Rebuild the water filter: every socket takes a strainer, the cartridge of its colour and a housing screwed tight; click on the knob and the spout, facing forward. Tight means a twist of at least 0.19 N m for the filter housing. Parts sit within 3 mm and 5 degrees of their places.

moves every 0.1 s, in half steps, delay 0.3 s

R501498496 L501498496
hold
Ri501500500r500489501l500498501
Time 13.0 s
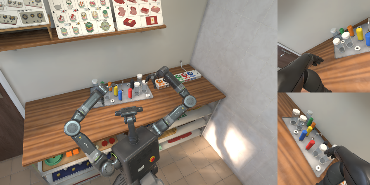C542 R536739540500600500434500575096t515488623i521606624m504606625r487607622l472604602e605725476 L433738484500600500566500425096t515512623i521394624m504394625r487393622l472396602e409715401

R498496498i502500500m501500500r500458494l502476507 L498498498
Ri502500500m502500500r502437467l506446496
Rm502500500r503451448l507440468
Rr502479458l505463455
Rl501490466
hold
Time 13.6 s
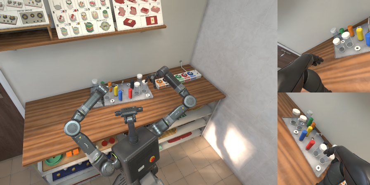C542 R536739540500600500434500575096t515488623i523605624m505606625r489549601l476561605e605725476 L433738484500600500566500425096t515512623i521394624m504394625r487393622l472396602e409715401

Rr500500498l500502495
Rr500500498l500501497
R498500498r500500498l501500498 L500500498
Rr500500498e506494501 Le500494500
Rr500500498e508488500 Le499488496
Re511484498 L499498496e499482494
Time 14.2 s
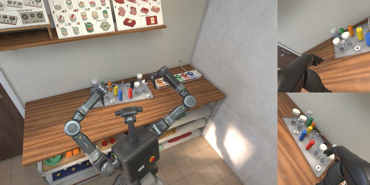C542 R536739540500600500434500575096t515488623i523606624m506606625r490540569l478539561e605725476 L433738484500600500566500425096t515512623i521394624m504394625r487393622l472396602e409715401

Rr500501499e510484500 Le499482494
Re512480501 Le499480494
Re514476501 Le499476494
R500500498e516474502 Le499474494
Re516474500 Le499472494
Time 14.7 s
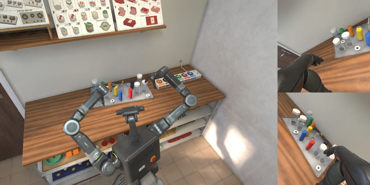C542 R536739540500600500434500575096t515488623i523606624m506606625r490540567l479539560e607722476 L433738484500600500566500425096t515512623i521394624m504394625r487393622l472396602e408712400

Re515472499 Le501470494
Re514472501 Le501470494
Re514470501 Le501468494
Re514468501 Le501468494
Re512468501 Le503466495
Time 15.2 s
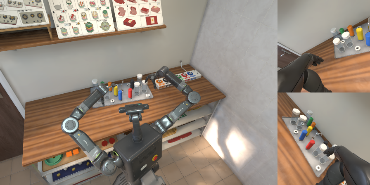C542 R536739540500600500434500575096t515488623i523606624m506606625r490540567l479539560e610715476 L433738484500600500566500425096t515512623i521394624m504394625r487393622l472396602e408705398

R499498496e512470501 Le503470497
Re510470500 Le503470497
Re510472500 Le502472498
Re510474502 Le502472498
R498496498e510472502 Le502470498
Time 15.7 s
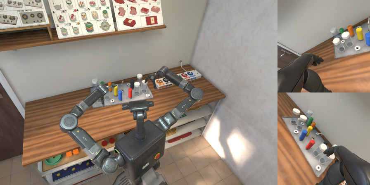C542 R536740540500600500434500575096t515488623i523606624m506606625r490540567l479539560e613707476 L433738484500600500566500425096t515512623i521394624m504394625r487393622l472396602e408697396

Re508470502 L498496498e502470498
Re506474501 Le502474500
Re506480501 Le502480500
R498496498e504484501 L500498498e502484502
Re504486501 Le502486502
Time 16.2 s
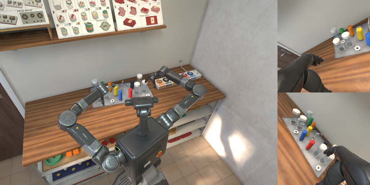C542 R536739540500600500434500575096t515488623i523606624m506606625r490540567l479539560e615700476 L433738484500600500566500425096t515512623i521394624m504394625r487393622l472396602e409690396

hold
R500494498e502492500 L499496496e502490500
hold
R498494498
hold
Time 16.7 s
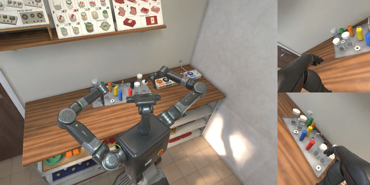C542 R536739539500600500434500575096t515488623i523606624m506606625r490540567l479539560e616696477 L433738484500600500566500425096t515512623i521394624m504394625r487393622l472396602e409686396

hold
hold
L483496484
L464496467
L438496447
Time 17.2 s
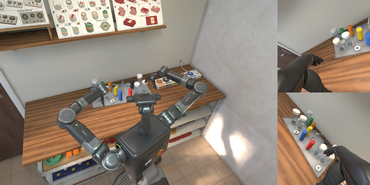C542 R536739539500600500434500575096t515488623i523606624m506606625r490540567l479539560e616695477 L433738483500600500566500425096t515512623i521394624m504394625r487393622l472396602e409685395

L421498431
L406498417e453510401
L401498412e457512392
L396496409e462518385
L396498409e470528389
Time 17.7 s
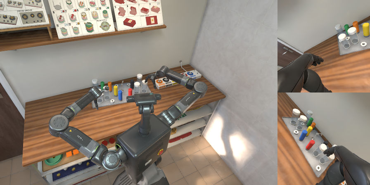C542 R536739539500600500434500575096t515488623i523606624m506606625r490540567l479539560e616695477 L420738473500600500566500425096t515512623i521394624m504394625r487393622l472396602e402687384

L394498408e478532390
L397498411e485534394
L394498408e493534396
L396498409e499534403
L406498419e504530419
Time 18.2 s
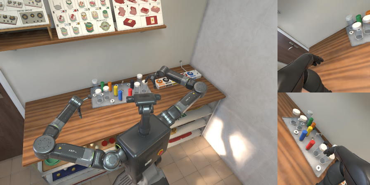C542 R536739539500600500434500575096t515488623i523606624m506606625r490540567l479539560e616695477 L398738453500600500566500425096t515512623i521394624m504394625r487393622l472396602e393693357

L419498430e506524436
L438500447
L459498464
L479498483
L493498494
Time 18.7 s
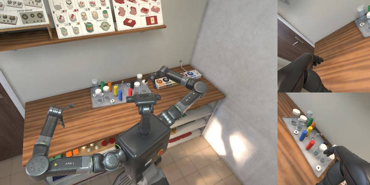C542 R536739539500600500434500575096t515488623i523606624m506606625r490540567l479539560e616695477 L372737430500600500566500425096t515512623i521394624m504394625r487393622l472396602e393700335

hold
hold
Re503516503
Re504540511
R500498500e504562517
Re502560517
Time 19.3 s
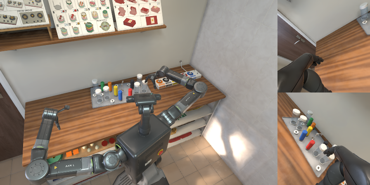C542 R536739539500600500434500575096t515488623i523606624m506606625r490540567l479539560e616695477 L369737427500600500566500425096t515512623i521394624m504394625r487393622l472396602e394702331

Re498554516
Re497546514
Re495538513 L498500498
hold
hold
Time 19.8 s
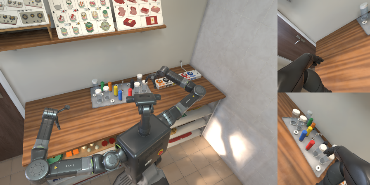C542 R536739539500600500434500575096t515488623i523606624m506606625r490540567l479539560e617707480 L369737427500600500566500425096t515512623i521394624m504394625r487393622l472396602e394702331

hold
hold
R494498499i500498501
R477502503500508500500t500506501i500491501m500494500
R455506510500518500500t500511501i500486501m500488500
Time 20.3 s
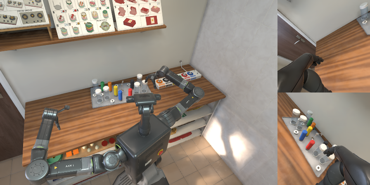C542 R536739539500600500434500575096t515488623i523606624m506606625r490540567l479539560e616712482 L369737427500600500566500425096t515512623i521394624m504394625r487393622l472396602e394702331

R424518518500530500500t500512501i501488500m500488500
R401530521500538500500t500513500i501490500m500488500
R379542518500546498500t500512500i500489500m500488500
R372546514500550498500t500513500i500490500m500488500
R367550509502552498500t500507500i500498500m500497500r500500499l500500499
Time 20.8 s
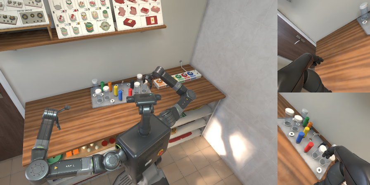C542 R529741541500600500443500582081t515498624i523592626m506595625r490540567l479539560e606727491 L369737427500600500566500425096t515512623i521394624m504394625r487393622l472396602e394702331

R370554503502550498500t501523497i499491499m500490498r500500497l500501498
R371556498502550498500t500502500i500498500m500497500r500500499l500501500
R371556491502552500500t501512498i499491499m500491499r500500499l500500499
R370554485502552500500t499491501i500503500m500502501r500500501l500500501
R371554481502552500500r500500501
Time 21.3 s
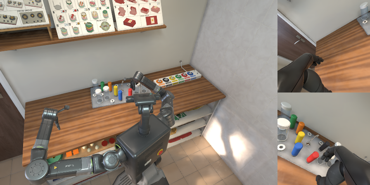C542 R495754544500600499484501599041t515522623i523577625m506579624r490540565l479539558e570743504 L368738427500600500566500425096t515512623i521394624m504394625r487393622l472396602e394702331

R377554474502550500500
R378554468502550500500
R391548467502544500500e364482449
R406542471500538500500
R431530478502530500500
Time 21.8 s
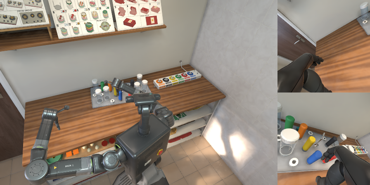C542 R463768540500600499528501596049t514515624i523579625m506579625r490540566l478539559e532748500 L368738427500600500566500425096t515512623i521394624m504394625r487393622l472396602e394702331

R455520484502520500500
R479508491502510500500
hold
hold
hold
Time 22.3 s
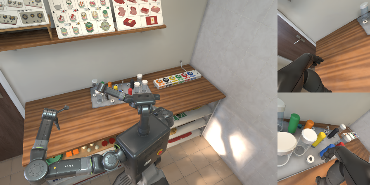C542 R444776534501600500552500586050t514515624i523579625m506580625r490540566l478539559e505743488 L368738427500600500566500425096t515512623i521394624m504394625r487393622l472396602e394702331

hold
hold
R502498498
hold
R504496499
hold
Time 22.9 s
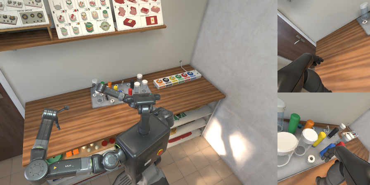C542 R443777534500600500553499585050t514515624i523579625m506580625r490540566l478539559e504742487 L368738427500600500566500425096t515512623i521394624m504394625r487393622l472396602e394702331

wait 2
B500499500
B503491503
B508476509
B513462514
R509504512498500502500 B515456516
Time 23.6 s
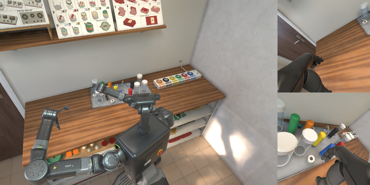C542 R444777533500600500553500585050t514515624i523579625m506580625r490540566l478539559e504742487 L368738427500600500566500425096t515512623i521394624m504394625r487393622l472396602e394702331

B514458515
B511468512
R495492487 B505485506
hold
hold
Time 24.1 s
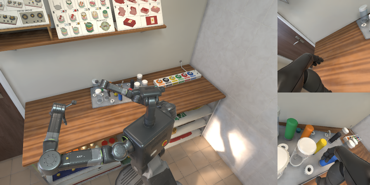C542 R447777548500600499549501587050t514515624i523579625m506580625r490540566l478539559e510742503 L377737438500600499569500428096t515512623i521394624m504394625r487393622l472396602e406702343

hold
hold
hold
hold
hold
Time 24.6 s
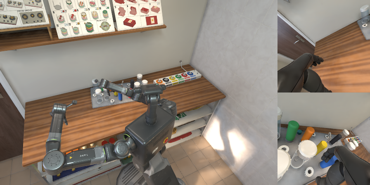C542 R446776548500600500548499588050t514515624i523579625m506580625r490540566l478539559e510742506 L377738437501600500570500429096t515512623i521394624m504394625r487393622l472396602e409702344

hold
hold
hold
R504522501
R504548501
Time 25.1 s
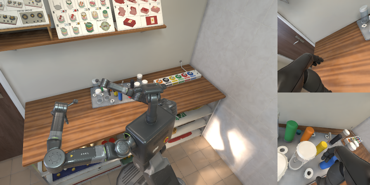C542 R447777550500600500548500588050t514515624i523579625m506580625r490540566l478539559e510742506 L378738439500600500570500429096t515512623i521394624m504394625r487393622l472396602e409702344

R504576501
R502584500
R502576498
R502556498
R504528501
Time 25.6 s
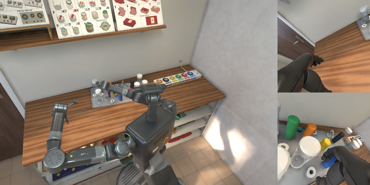C542 R447785549500600500548500588050t514515624i523579625m506580625r490540566l478539559e510746505 L378738439500600500570500429096t515512623i521394624m504394625r487393622l472396602e409702344

hold
hold
hold
R502498498
R502506498
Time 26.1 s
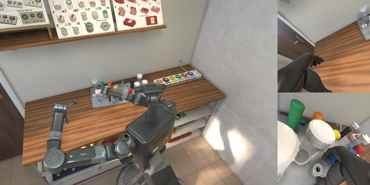C542 R447797549500600500548500588050t514515624i523579625m506580625r490540566l478539559e510751502 L377738438500600500570500429096t515512623i521394624m504394625r487393622l472396602e409702344

R502518498
R502526500
R502528500
R502522500
hold
hold
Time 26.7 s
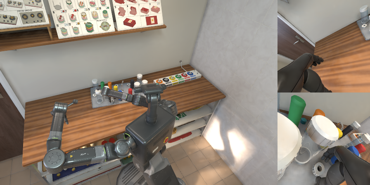C542 R447800549500600500548500588050t514515624i523579625m506580625r490540566l478539559e510752501 L377738438500600500570500429096t515512623i521394624m504394625r487393622l472396602e409702344

R504498499
hold
hold
hold
hold
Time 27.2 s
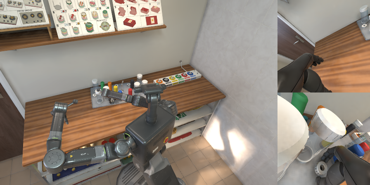C542 R446804549500600500548500588050t514515624i523579625m506580625r490540566l478539559e510752501 L377738438500600500570500429096t515512623i521394624m504394625r487393622l472396602e409702344

hold
R504498501
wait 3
Rt501506500i500495500m500495500
hold
Rt500506500i500495500m500495500
Rt500504500i500496500m500495500
Rt500504500i500496500m500495500
Rt500504500i500496500m500495500
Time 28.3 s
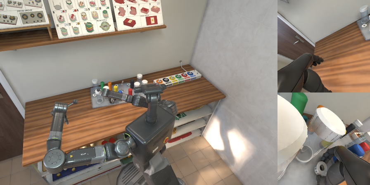C542 R447804549500600500548500588041t515519624i523575625m506575625r490540566l478539559e510753501 L377738438500600500570500429096t515512623i521394624m504394625r487393622l472396602e409702344

Rt500501500i501500500m500499500
Rt501507499i500498500m500497499r500500499l500500499
Rt501514497i499494499m500494498r500500497l500500497
Rt501518495i499492498m500492497l501500497
R504484501t501516496i499492498r500500497
R504462501t501517496i499490498m500490497r500500497l501501498
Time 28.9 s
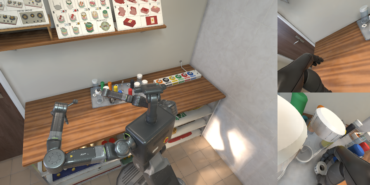C542 R447804549500600500548500588035t515522625i524572625m506571626r490540566l478539559e510753501 L377738438500600500570500429096t515512623i521394624m504394625r487393622l472396602e409702344

R503430503l501501498
R505404503r500500497l500500498
R510380509500498500500l500500498e507454530
R519368517500496500500m500491497r500501497l500500498e510444537
R533370534500494500500
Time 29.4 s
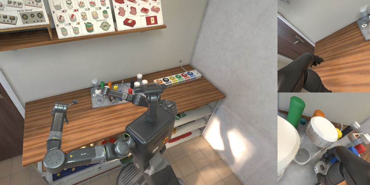C542 R447797550500600500548500588032t515523624i524571625m506570625r490540561l479540555e511751502 L377738438500600500570500429096t515512623i521394624m504394625r487393622l472396602e409702344

R551386555500490500500r500501498l500501498
R573416574500486500500
R591446588500482500500
R602468595500480500500r499501499l500501499
R607480596500478500500e598496549
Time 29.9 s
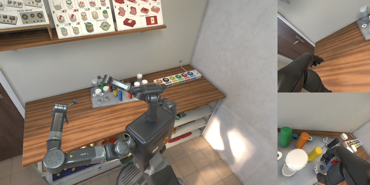C542 R452768556500600501544499590032t515523624i524571625m507570625r490541557l479541552e515740512 L377738438500600500570500429096t515512623i521394624m504394625r487393622l472396602e409702344

R609484590500480500500
R614484585500480500500
R615484581500478500500
R619482580500478500500
R622484575500478500500
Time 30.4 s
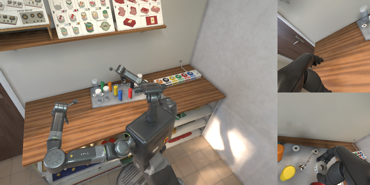C542 R476759579500600500528500596032t515523624i524571625m507570625r490542556l478542551e537738524 L378738439500600500570500429096t515512623i521394624m504394625r487393622l472396602e409702344

R624484569500480500500e596488509
R625490565502480500500
R628498562502480500500
R627516555500480502500
R620542548500480502500
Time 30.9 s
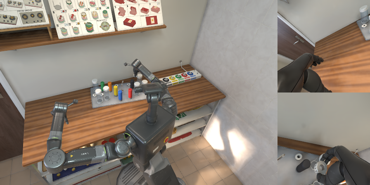C542 R505756599501600500510500600032t515523624i524571625m507570625r490542556l478542551e561737529 L378738439500600500570500429096t515512623i521394624m504394625r487393622l472396602e409702344

R617564543500482500500
R614576538502482500500
R604574530502484500500
R597568524502486500500
R576554517500490500500
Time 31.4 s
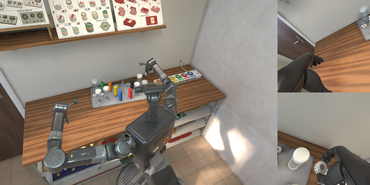C542 R536763613500600500493501600032t515523624i524571625m507570625r490542556l478542551e581737527 L378738439500600500570500429096t515512623i521394624m504394625r487393622l472396602e409702344

R555538512500492500500
R531522507
R516508502
hold
hold
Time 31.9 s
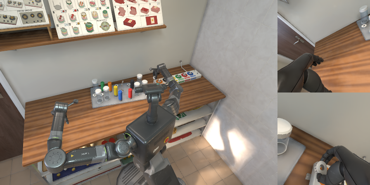C542 R556778619500600500482500598032t515523624i524571625m507570625r490542556l478542551e591740524 L378737439500600500570500429096t515512623i521394624m504394625r487393622l472396602e409702344

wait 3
R498496498
R497496497
hold
hold
R499496496
